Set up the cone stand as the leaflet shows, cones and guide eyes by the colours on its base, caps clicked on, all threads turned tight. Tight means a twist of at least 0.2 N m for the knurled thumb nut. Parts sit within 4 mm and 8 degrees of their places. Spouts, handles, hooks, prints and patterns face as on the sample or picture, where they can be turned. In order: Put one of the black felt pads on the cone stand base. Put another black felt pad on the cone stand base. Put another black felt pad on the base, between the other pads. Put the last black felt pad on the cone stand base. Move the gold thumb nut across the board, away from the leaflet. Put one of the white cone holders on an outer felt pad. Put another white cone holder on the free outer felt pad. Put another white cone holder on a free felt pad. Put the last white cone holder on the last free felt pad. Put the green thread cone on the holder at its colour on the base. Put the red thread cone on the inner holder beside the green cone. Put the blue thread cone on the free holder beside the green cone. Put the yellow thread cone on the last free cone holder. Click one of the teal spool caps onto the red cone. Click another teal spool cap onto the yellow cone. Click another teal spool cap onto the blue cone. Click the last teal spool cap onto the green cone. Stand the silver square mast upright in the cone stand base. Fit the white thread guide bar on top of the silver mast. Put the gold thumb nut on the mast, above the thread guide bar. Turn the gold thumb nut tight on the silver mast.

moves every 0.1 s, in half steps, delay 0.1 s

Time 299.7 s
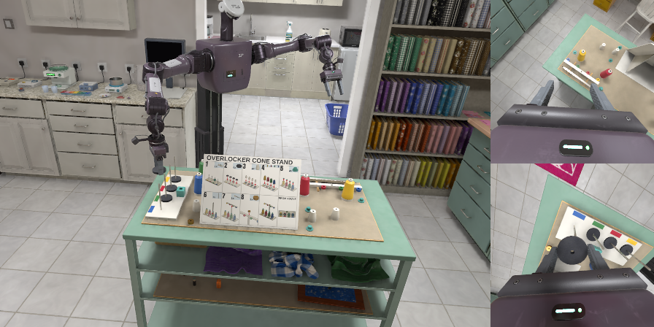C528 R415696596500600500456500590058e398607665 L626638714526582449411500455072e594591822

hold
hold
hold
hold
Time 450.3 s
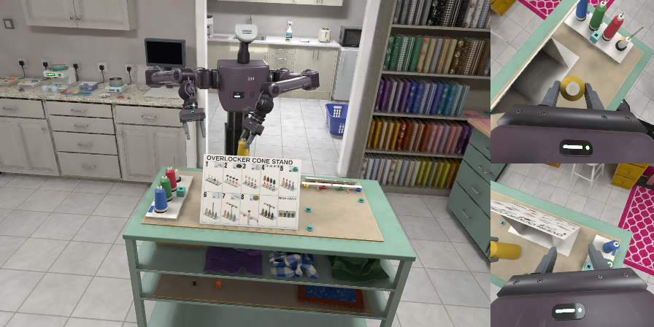C528 R448668625521582447407500463061e386624721 L500683640455586477455500589047e585618706

L503498503 B504509437
B504510431
B505510427
B506510424
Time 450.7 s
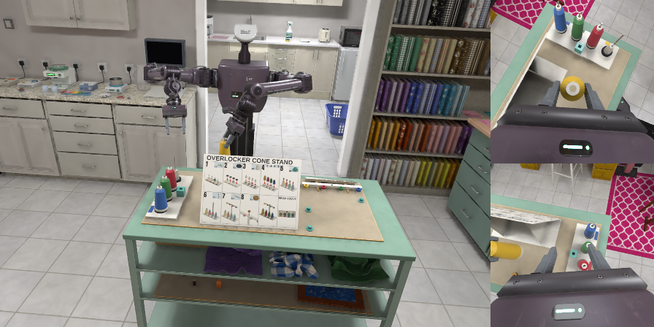C528 R417668640509582443401500485061e379624745 L472683642451587488476500597047e571618688

B505510423
B505511424
B505510427
B505510431
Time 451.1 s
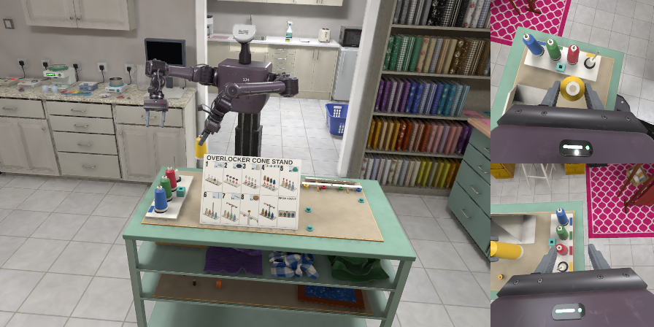C528 R393668659497582443400500505061e378624772 L447683649450587498497500600047e551618673

B504509437
B504508444
B503506452
B502505461
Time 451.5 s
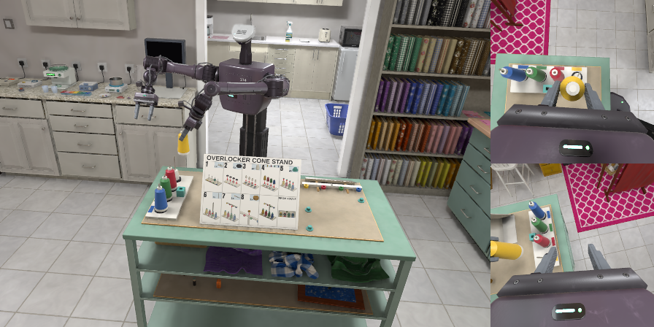C528 R375668679486582444403500524061e381624793 L426683660450587507515500599047e534618664

B502504472
B501502483
hold
hold
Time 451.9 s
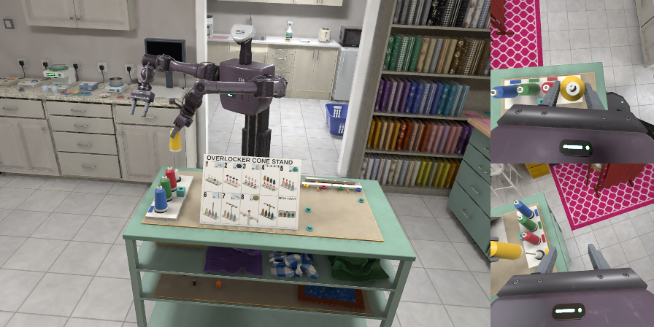C528 R368668689482582446405500531061e382624799 L418683666451587511523500597047e528618662

hold
hold
hold
L504510501
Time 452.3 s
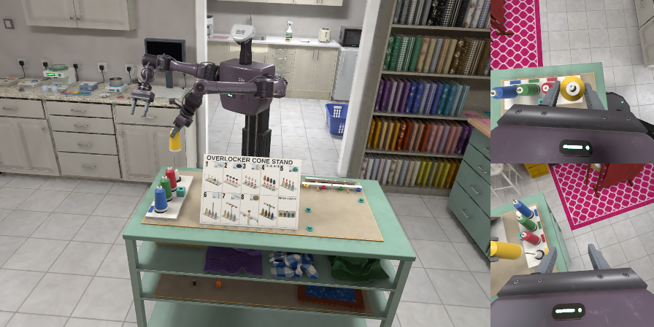C528 R369668689482582446405500531061e382624799 L418683666451586511523500597047e528618662

L504520501
L501510501
L497498503
L496510507500502500500
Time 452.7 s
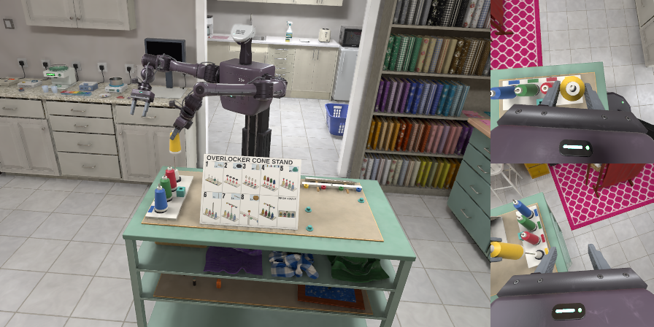C528 R369668689482582446405500531061e382624799 L418686666451586511523500597047e527620662

L496528507
L497526503
L503510500
L506502500
